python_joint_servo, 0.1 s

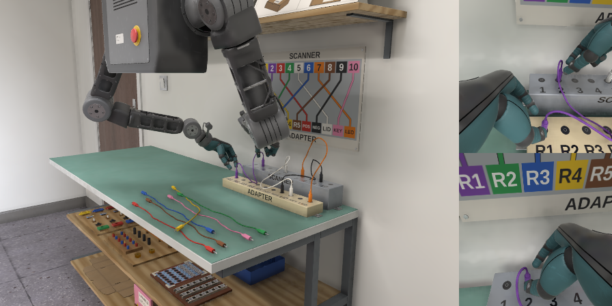R joints 25 2 -61 79 -14 -55 102, 526 137 129, 19 54 -82, 94 -34 0, 13, tips 15 27 125, 15 67 125, 7 43 74, -10 40 66. L joints -19 35 -17 109 21 -29 56, 424 208 85, 15 -55 -82, -96 -27 0, 13, tips 15 -28 124, 15 -67 125, 6 -44 74, -10 -41 66. Torso joints 526. Base. Camera -510 -971 444, 60 77 -20, 79 -61 0
right.servo_j([0.428, 0.043, -1.056, 1.382, -0.250, -0.957, 1.777])
right.gripper.move(0.013)
right.move_thumb(0.015, 0.027, 0.125)
right.move_index(0.015, 0.067, 0.125)
right.move_middle(0.007, 0.043, 0.074)
right.move_ring(-0.010, 0.040, 0.066)
left.servo_j([-0.340, 0.619, -0.296, 1.900, 0.360, -0.514, 0.972])
left.gripper.move(0.013)
left.move_thumb(0.015, -0.028, 0.124)
left.move_index(0.015, -0.067, 0.125)
left.move_middle(0.006, -0.044, 0.074)
left.move_ring(-0.010, -0.041, 0.066)
torso.move(0.526)
base.move(0.000, 0.000, 0.000)

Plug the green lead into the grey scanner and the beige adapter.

right.servo_j([0.385, 0.116, -1.069, 1.573, -0.243, -1.081, 1.737])
right.gripper.move(0.012)
right.move_thumb(0.015, 0.028, 0.124)
right.move_index(0.015, 0.066, 0.125)
right.move_middle(0.006, 0.043, 0.074)
left.servo_j([-0.444, 0.665, -0.227, 2.019, 0.352, -0.545, 0.997])
left.gripper.move(0.012)
left.move_index(0.015, -0.065, 0.125)
